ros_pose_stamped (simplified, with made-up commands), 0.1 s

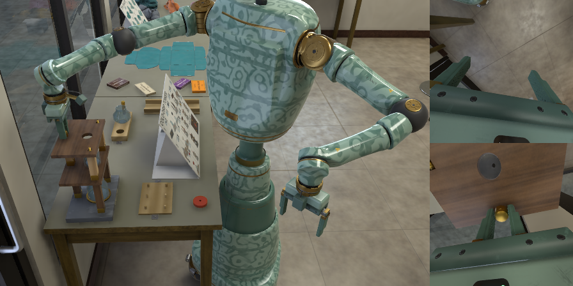R 605 -332 307, 0 0 -100, 69 72 0, 25. L 330 421 225, 0 0 -100, 0 100 0, 110. Base. Camera 1099 753 1051, -62 -53 -58, -67 74 3
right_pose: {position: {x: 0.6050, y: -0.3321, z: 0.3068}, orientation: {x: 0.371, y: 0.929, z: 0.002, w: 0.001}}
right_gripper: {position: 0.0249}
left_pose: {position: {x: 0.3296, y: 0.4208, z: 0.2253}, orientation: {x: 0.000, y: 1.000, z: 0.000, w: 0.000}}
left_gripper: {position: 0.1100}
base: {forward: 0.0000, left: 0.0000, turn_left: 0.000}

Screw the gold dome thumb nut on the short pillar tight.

right_pose: {position: {x: 0.6053, y: -0.3320, z: 0.3023}, orientation: {x: 0.584, y: 0.811, z: 0.006, w: 0.001}}
right_gripper: {position: 0.0000}
left_pose: {position: {x: 0.3305, y: 0.4205, z: 0.2252}, orientation: {x: 0.000, y: 1.000, z: 0.000, w: 0.000}}
base: {forward: 0.0000, left: -0.0001, turn_left: 0.000}
